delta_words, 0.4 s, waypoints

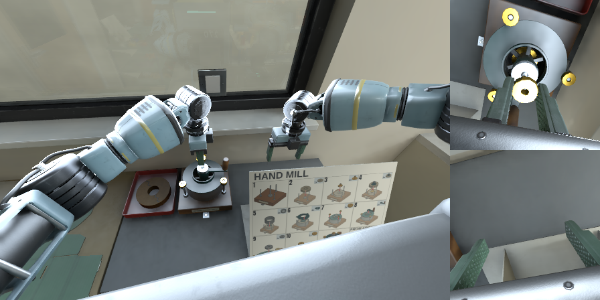R 215 474 441, 1 100 -1, 100 -1 10, 98. L -82 441 403, 0 100 0, -13 0 99, 29. Base. Head -12 45. Camera 1437, 0 71 71, 100 0 0

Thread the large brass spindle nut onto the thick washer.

R right 0 tipaway 0 L down 10 close 10 B500500500 E500500
